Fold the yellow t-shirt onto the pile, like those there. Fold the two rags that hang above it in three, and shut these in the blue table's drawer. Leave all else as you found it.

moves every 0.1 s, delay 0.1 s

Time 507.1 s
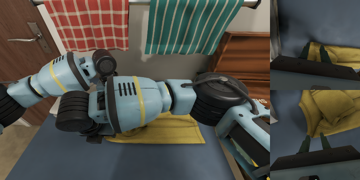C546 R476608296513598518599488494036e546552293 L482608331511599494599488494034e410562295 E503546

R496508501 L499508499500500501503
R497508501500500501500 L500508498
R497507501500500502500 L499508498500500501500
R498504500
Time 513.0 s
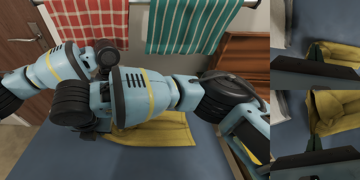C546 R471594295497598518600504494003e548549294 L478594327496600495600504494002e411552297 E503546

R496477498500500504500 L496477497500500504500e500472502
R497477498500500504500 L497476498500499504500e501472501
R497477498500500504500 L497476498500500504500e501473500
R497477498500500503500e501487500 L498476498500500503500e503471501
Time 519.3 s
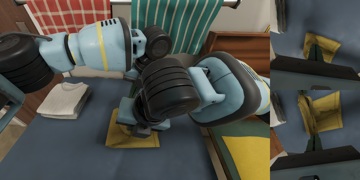C546 R500583291471594520595531494003e589554290 L500586324469595496595531495002e444534301 E503546

R518513499500500503500 L513512500501500503500e518502498
R517514498500500503500 L512513499500500503500
R515515498500499503500 L512512499500500503500
R515515499500500503500 L512513500500500503500
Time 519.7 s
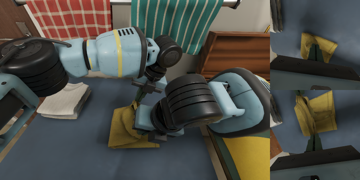C546 R508589291466592520593535495003e600560285 L506592324464593497593536495002e453536300 E503546

R514515500500500503500 L512514500500500502500
R513517499500500503500 L512515499500500502500
R513518499500500503500 L511515499501500503500
R512518499500500503500 L510516500
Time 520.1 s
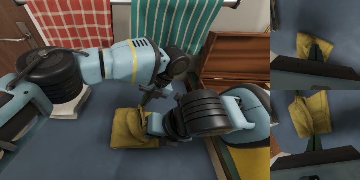C546 R514597291462590520592539495003e610566277 L511598324460592497592539495002e461540299 E503546

R511519499500500502500 L510517500500500502500
R510519499500500502500 L509516500500500502500
R509518499500500502500 L508515499501501502500
R507515499500500502500 L507512499500501502500
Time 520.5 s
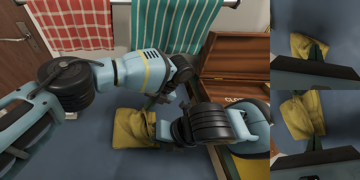C546 R519605290460589520591542495003e616570270 L515606324458591498591542495002e467545297 E503546

R504511500 L505509500500500501500
R503507500500500501500 L502506500
hold
hold
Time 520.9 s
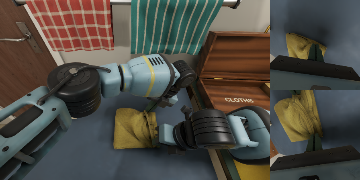C546 R520609290458588520590544495003e618572267 L516608324457590498590543495002e470547295 E503546

L500500500500500501500
hold
hold
hold
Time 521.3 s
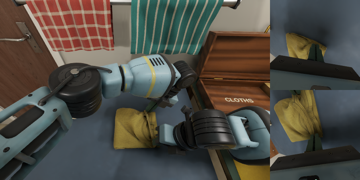C546 R520608290458588520590544495003e618572267 L516608324456590498590544495002e470547295 E503546

R500500501500500501500 L503500502500500498500
R500501502500500502500 L506501504500500496500
R501501502500500502500e504497498 L507501504499500495500
R501500502500500502500 L507501503499500495500
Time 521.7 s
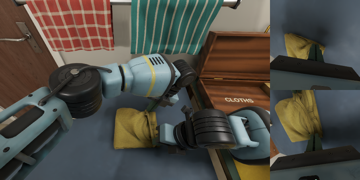C546 R520609291456588521589545495003e619571267 L518609325461592497592539495002e470547295 E503546

R501500502500500502500 L506501503500500495500
R501501503500500502500 L506501503500500495500
L504500502
R500500500 L502500501
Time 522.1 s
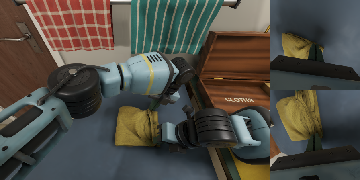C546 R521609292454587521588547495003e621571265 L521609326466594496594533495002e470547295 E503546

hold
hold
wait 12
R501500500 L501500500500500499510
R502499500500500501510 L502500500500500498508
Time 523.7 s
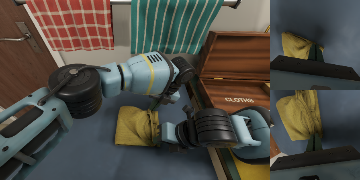C546 R521609292454587521588547495003e621571265 L521609326467594497594533495008e470547295 E503546

R503499500500500501506 L503500500500500498500e499496500
R505499500500500500510 L504499500500500498503
R505499499 L504499500500500498500
R505499499500500500512 L504499499500500497507
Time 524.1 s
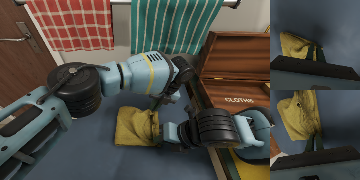C546 R522608292454586521588548495015e622570264 L522609326469595497595530495015e470546295 E503546

R505499500 L504499500500500497500
R505499500500500500503 L505499500500500497503
R504499500
R503499500 L502500500500500499500
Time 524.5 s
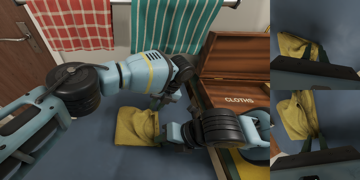C546 R524608292454586521588548495024e624570262 L524608326473596496596526495024e469546296 E503546

hold
hold
hold
hold
R503497500499500499500 L501496500500500499500
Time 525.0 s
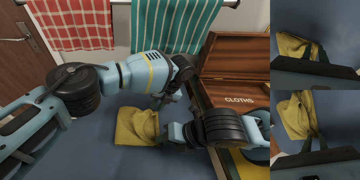C546 R525608292454586521588548495024e625569262 L525608326474597496596526495024e469546296 E503546

R506494500499500497503 L502491500500500498503
R509491500500500495500 L503487501500500497500
R510489499500499494500 L504485501500501496503
R509491498501495493500 L503488501499504496500
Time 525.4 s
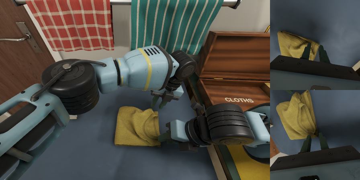C546 R529604291459589520591542495027e625566263 L526603326478598497598521494028e467544296 E503546

R505494497501491493500 L502493502498508495500
R502497497502489493500 L502496502498512495500
R501497498503487492503 L501497502498514496503
R501497497502485493500 L501498502497515496500
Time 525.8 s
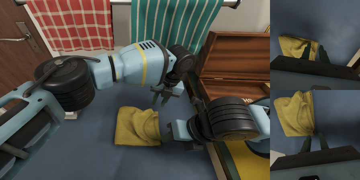C546 R530602290467593517594531512030e623563267 L527601327484599497596514477031e465543297 E503546

R501497497502485493500 L501498501497515495500
R501498497502486493500 L500498501497514495500
R500497498503486493503 L500498502498514496500e495497502
R500498498503485493500 L500499502498515496500
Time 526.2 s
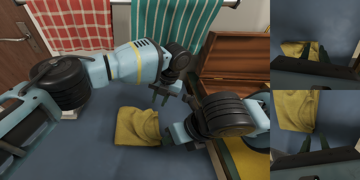C546 R530601289474596513592521533033e620560270 L527600327490599495589507456031e462543298 E503546

R500498497502485493500 L500498501497515496503
R500498498502486493500e491490510 L500499502497514495500
R499498498503486493500 L499499502498514495500
R499498498503486493500 L499499501498515496500
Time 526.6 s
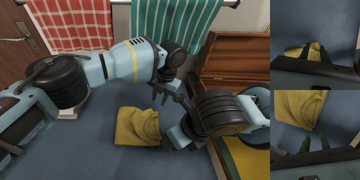C546 R530600288481598512584509554033e616557275 L527599328496600493577499437034e459544299 E503546

R498498497502485493503 L499499501497515496503
R498498498502485493500 L498499502497514496500
R497499498502486493504 L498499502498514496500
R496499498503486493500 L498499502498514495500
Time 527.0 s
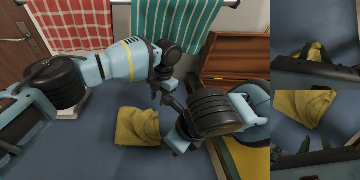C546 R529599287490599512570499572038e611555279 L526599329500599490561492421037e457545300 E503546

R495499498503485493500 L497499501497515495500
R495499498502485493500 L496499501497515496500
R494499499502486493500 L496499502498514496503
R493499499503486493500 L496500502498514496500e496499501
